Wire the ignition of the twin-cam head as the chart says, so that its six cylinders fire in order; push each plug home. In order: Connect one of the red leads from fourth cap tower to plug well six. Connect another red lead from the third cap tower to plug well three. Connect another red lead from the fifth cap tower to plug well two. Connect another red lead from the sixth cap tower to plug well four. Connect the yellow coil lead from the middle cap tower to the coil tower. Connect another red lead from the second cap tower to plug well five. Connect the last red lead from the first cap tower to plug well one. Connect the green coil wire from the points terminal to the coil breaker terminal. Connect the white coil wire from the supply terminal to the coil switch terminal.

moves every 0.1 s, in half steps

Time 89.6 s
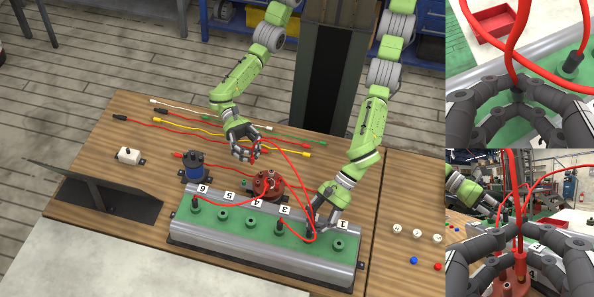C552 R515813490539500408408500461001t519492644i518509645m482512645r482489645e535797609 L557823431446565447432503573000t520501645i518488646m482494647r482503647e617777536

L511568523i500557443m500554440r500446437
L511552519t499460463i500558443m500554439r500446436
L509532514
L507514510
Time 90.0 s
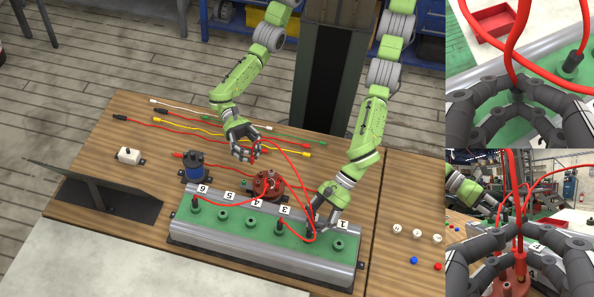C552 R514813490539500408408500461001t519492644i518509645m482512645r482489645e535797609 L557823431447567448432503574000t519501645i518488645m482495646r482503647e617776536

L505500506
L505498506
L506498508
hold
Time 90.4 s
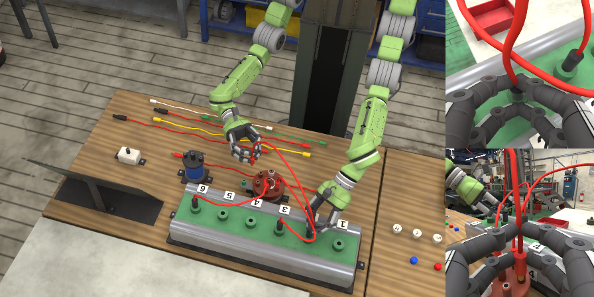C552 R515813489539500408408500461001t519492644i518509645m482512645r482489645e535797609 L557823431448570451433502574000t519501645i518488645m482495646r482503647e616775535

hold
hold
L502496504500500500500
hold
hold
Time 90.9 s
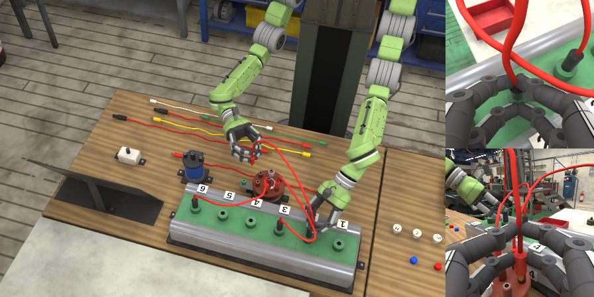C552 R515813490539500408408500461001t519492644i518509645m482512645r482489645e535797609 L557823431448570451433502574000t519501645i518488645m482495646r482503647e616774535

hold
hold
L502498504
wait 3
R505500496 Lt499462466i500556447m500552444r500447440
R509504487 Lt499478483i500542472m500538470r500462468
